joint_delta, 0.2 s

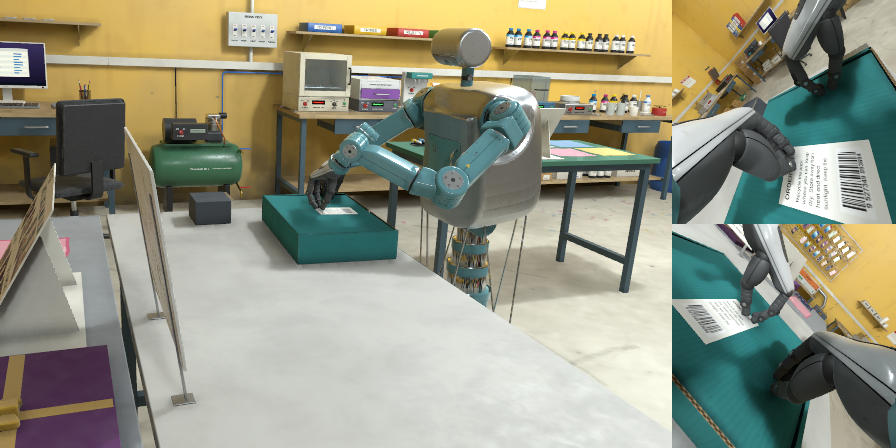R joints 60 21 -64 113 17 -91 62, 514 -37 94, 14 2 -99, 98 13 15, 4, tips 15 37 124, 21 56 125, 4 56 125. L joints 59 21 -39 84 -120 74 159, 582 81 95, 4 -6 -100, -53 85 -7, 4, tips 13 -37 124, 21 -56 125, 4 -57 125. Torso joints 281. Base. Camera 1246 1865 568, -36 -89 -27, -93 36 5

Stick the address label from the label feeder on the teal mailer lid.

R498500498497497503501502t499499500i500500500m500500500 L490502498518494499512499t503499500i500499500m500500500 B500500500
